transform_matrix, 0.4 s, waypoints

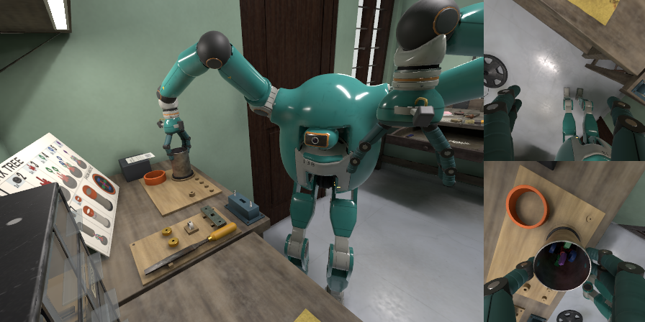R 266 -546 115, 0 0 -100, -100 2 0, 68, tips 0 -47 146, 12 39 146, -12 39 146. L 481 160 216, 0 0 -100, 0 -100 0, 126, tips 0 75 145, 12 -74 147, -12 -74 147. Base. Camera 939 65 415, -83 -40 -38, -41 91 -8
right matrix: -0.015 -1.000 0.000 0.266 -1.000 0.015 0.000 -0.546 0.000 0.000 -1.000 0.115; gripper: 0.068; thumb: 0.000 -0.047 0.146; index: 0.012 0.039 0.146; middle: -0.012 0.039 0.146
left matrix: 1.000 0.001 0.000 0.481 0.001 -1.000 -0.001 0.160 0.000 0.001 -1.000 0.216; gripper: 0.126; thumb: 0.000 0.075 0.145; index: 0.012 -0.074 0.147; middle: -0.012 -0.074 0.147
base: 0.000 0.000 0.000

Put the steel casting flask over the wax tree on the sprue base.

right matrix: -0.018 -1.000 -0.001 0.265 -1.000 0.018 0.000 -0.545 0.000 0.001 -1.000 0.101; gripper: 0.053; thumb: 0.000 -0.010 0.138; index: 0.012 0.010 0.140; middle: -0.012 0.011 0.141
